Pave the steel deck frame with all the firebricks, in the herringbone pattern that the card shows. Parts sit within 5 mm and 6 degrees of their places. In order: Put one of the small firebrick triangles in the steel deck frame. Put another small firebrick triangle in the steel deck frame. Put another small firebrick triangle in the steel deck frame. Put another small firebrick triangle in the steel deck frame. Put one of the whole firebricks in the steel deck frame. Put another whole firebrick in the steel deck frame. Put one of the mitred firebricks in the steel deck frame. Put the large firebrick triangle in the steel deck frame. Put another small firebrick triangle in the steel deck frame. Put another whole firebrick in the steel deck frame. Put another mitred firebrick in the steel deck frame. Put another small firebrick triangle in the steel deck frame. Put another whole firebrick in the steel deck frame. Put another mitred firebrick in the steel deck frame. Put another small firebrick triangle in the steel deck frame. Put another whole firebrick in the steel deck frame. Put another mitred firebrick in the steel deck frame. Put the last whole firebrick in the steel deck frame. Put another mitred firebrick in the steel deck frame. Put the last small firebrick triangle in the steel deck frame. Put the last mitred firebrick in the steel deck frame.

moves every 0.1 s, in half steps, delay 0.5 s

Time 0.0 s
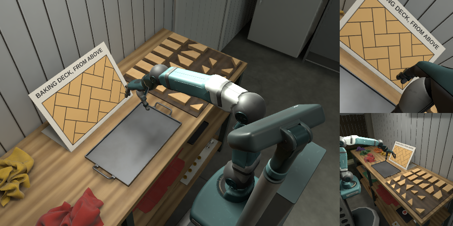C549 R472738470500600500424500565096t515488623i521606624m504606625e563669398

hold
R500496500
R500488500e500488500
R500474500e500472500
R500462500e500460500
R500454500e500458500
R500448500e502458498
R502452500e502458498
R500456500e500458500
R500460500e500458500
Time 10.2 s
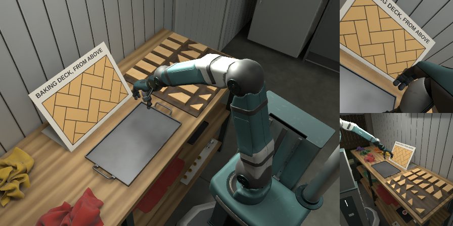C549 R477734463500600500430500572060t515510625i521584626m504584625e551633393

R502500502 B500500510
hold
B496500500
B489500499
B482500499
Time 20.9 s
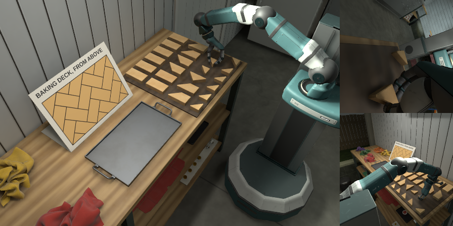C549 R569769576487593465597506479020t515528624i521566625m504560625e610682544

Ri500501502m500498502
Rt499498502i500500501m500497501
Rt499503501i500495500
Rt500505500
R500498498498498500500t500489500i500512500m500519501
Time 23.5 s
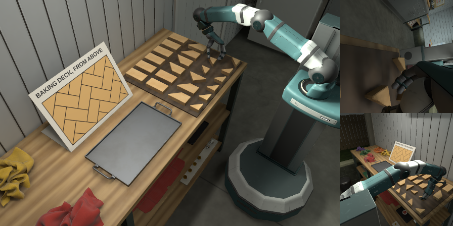C549 R569766579488587452599507488039t515520625i521574625m504574625e610688547

hold
Rt500507500i500495500m500495500
hold
Rt500507500i500495500m500495500
R500500498t500501500i500499500m500495500
Rm500495500
Rm500495500
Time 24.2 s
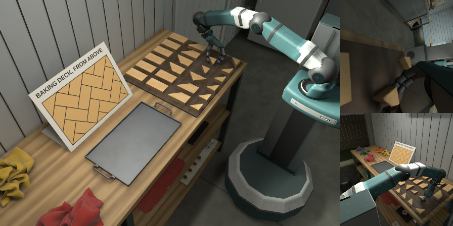C549 R569771579488587452599506487039t515520625i521574625m504574625e609692548

R500500500m500495500
Rm500495500
Rt500503500i500498500m501500500
Rt501508498i500495499m500500499
Rt501512497i500493498m500499498
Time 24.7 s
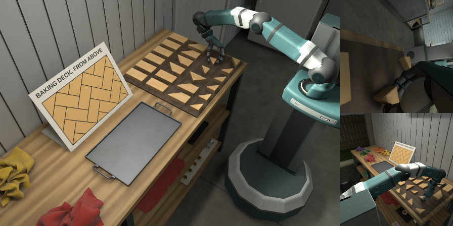C549 R569771579488587452599506487029t515524625i521570626m504567625e609692548

Rt501514496i500492498m500496498
R500496500t501512497
R500488500i499491498
R500476500
R500462500t501512497
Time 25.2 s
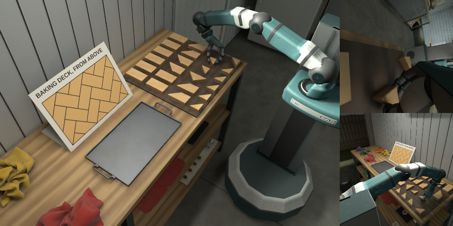C549 R569771579488587452599506487027t515525625i521569626m504564625e609692548

R500454500i500491498
R500456500m500496499
R500466500
hold
hold
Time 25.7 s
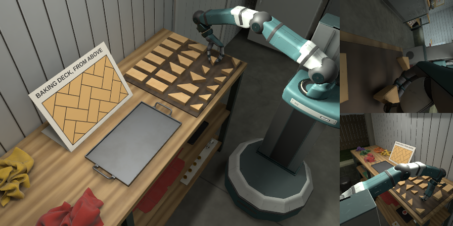C549 R569769579488587452599506487024t515527624i521569625m504563625e609690547

hold
R495498494500492506500
R485498485497484514500
R472496474496472522500
R461496463494462530500
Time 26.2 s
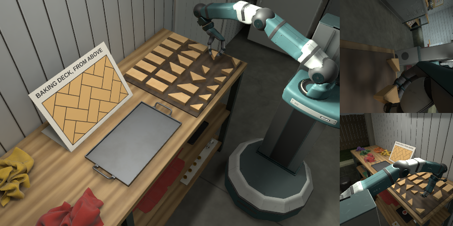C549 R569759579488587452599506487024t515527624i521569625m504563625e610686546

R455494458493454534500
R451494456493448536500
R446496451493440540500
R440496447495434540500
R438494445495432540500
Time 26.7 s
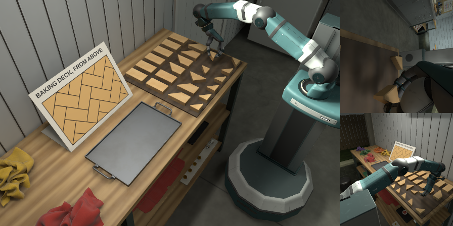C549 R566759576486585449599516499024t515527624i521569625m504563625e610682544

R438494447497430538500
R438496447497428536500
R436498445499428534500
R436498445501428534500
R438496445503428532500
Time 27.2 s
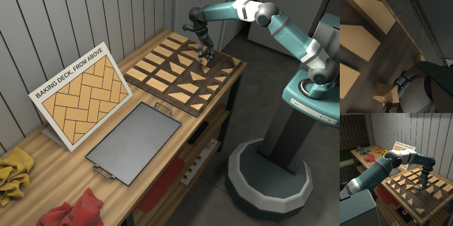C549 R552758563488576436576548543024t515527624i521569625m504563625e608673534

R439496443505426531500
R437498441508426529500
R437498441510426529500
R439498441512426529500
R439500437516426527500
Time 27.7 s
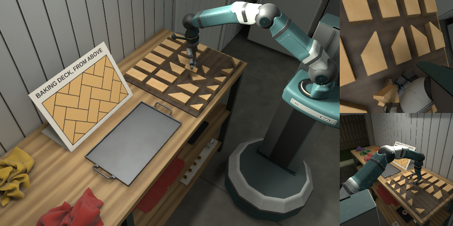C549 R535757548509574434516565575024t515527624i521569625m504563625e605668524

R439500435518426528500
R439502435520428526500
R439502435522428526500
R439502433524428526500
R441504433526430528500
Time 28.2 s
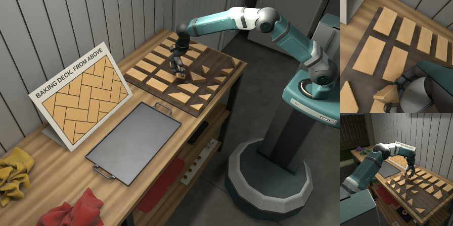C549 R519757533529584454447554566024t515527624i521569625m504563625e602667514

R443504433530432529500
R445506433532434529500
R449508436532440527500
R453510442530446525500
R456508448530452523500
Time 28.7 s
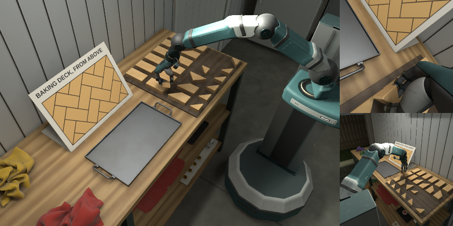C549 R503758517527596492406528521024t515527624i521569625m504563625e598669505

R460508453528456522500
R471506461523468516500
R482504474515480511500
R491502487507490507500
hold
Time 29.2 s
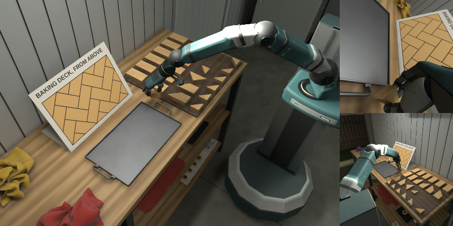C549 R487759503497596528405507468024t515527624i521569625m504563625e596671496

hold
hold
R500512498
R498526498498502500500
R496532498
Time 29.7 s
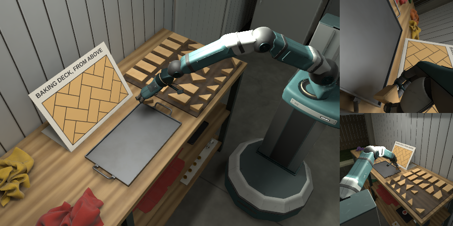C549 R479760495476588541417503445024t515527624i521569625m504563625e594674492

R498530500
R500530500
R500528500
R500520500
R502514500
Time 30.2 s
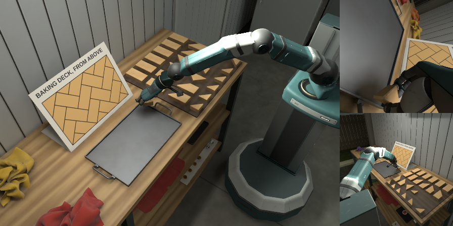C549 R479764494476588541416503446024t515527624i521569625m504563625e593676492

R502506500
R500502500
hold
hold
Rt500509498i500493499m500497499
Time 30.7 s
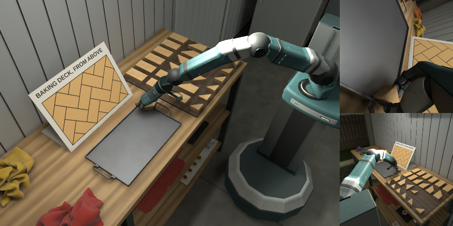C549 R479771495476588541416503446024t515527624i521569625m504563625e591680492

Rt500503500i500498500m500499500
Rt500499500i500501500m500501500
Rt500497500i500503500m500503500
Rt500495500i500505500m500505500
Rt501492500i500507500m500510500
Rt501494500i500503500
Rm500506500
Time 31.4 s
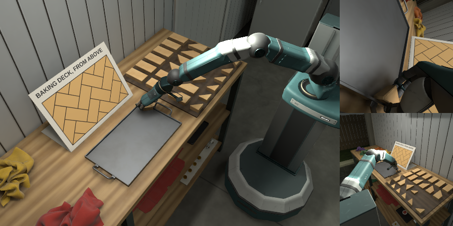C549 R479772495476588541416503446025t515527624i521569626m504563625e591681492

Rt500499500
hold
R500498500
R500486500
R500472502
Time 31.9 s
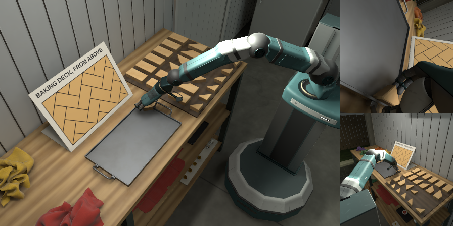C549 R479772495476588541416503446040t515519624i521576626m504573625e591681492

R493460509
R486458519500502500500
R480464528500504500500
R477476532500504500500
R486488523500504500500
hold
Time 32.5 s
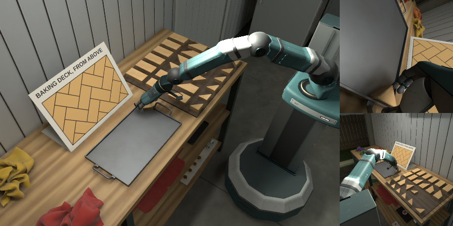C549 R479769495476588541416502446042t515518624i521575626m504575625e592679492

hold
R500500500
R502500502502498498500t500501500i500498500
R515498507507494493500t500506499i500496499m500499499
R533496517511490487500t500501500i500499500m501500500
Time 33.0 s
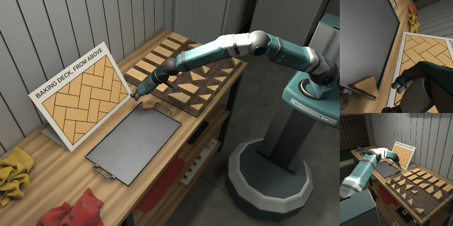C549 R474761501478588542414503448042t515518624i521575626m504575625e591680494

R556496527518482477500t500505499i500497499m500498500
R573494536523476470500t500499500i500501500m500501500
R589494544523468464500t500504500i500497500m500499500
R602494551524462458500t500498501i500501501
R608494555522460456500i500501500
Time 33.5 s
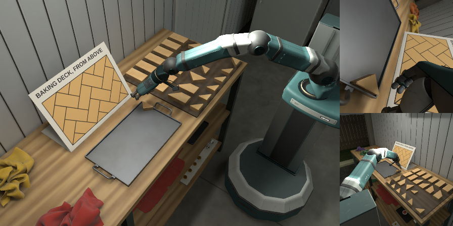C549 R476761502479588543416506447040t515520624i521573625m504575625e592679495

R610494557516458453500
R610494557512458453500t500499500
R610494557506458454500
R609496559502458454500
R609496559496460455500
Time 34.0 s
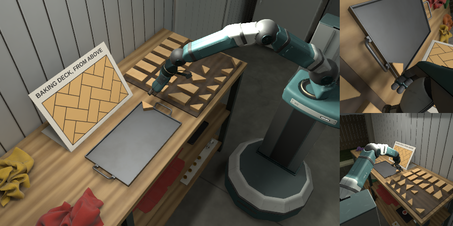C549 R497760512490582556437538432035t515523624i521571625m504574625e598668498

R610496557492462457500
R610496557485462459500
R610496557479464458500
R608498557475468460500
R608498557469470463500
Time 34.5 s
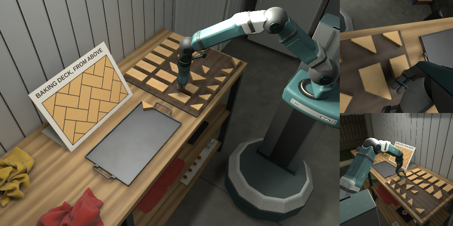C549 R526758526499579561488561421038t515521625i521573625m504573625e605659504

R606498557465474467500
R594498550464480473500
R581500543466486477500
R564502531473490484500
R544502522479494490500
